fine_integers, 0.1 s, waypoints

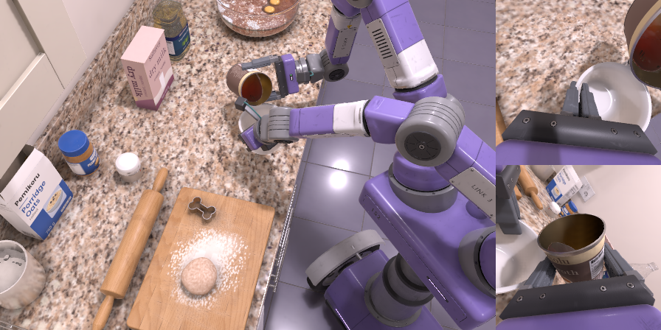R 253 -556 151, 93 -34 -14, -3 -45 89, 83. L 319 -460 72, 10 -60 -79, -97 -22 4, 8. Camera 638 152 967, -26 -49 -83, -87 48 -1
25311,-55554,15058,17407,7087,12034,8307,31868,-45997,7192,20567,-16218,6636,834

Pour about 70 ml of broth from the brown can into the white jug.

25313,-55350,15265,16630,7598,11494,7336,31875,-45965,7302,20562,-16215,6638,0
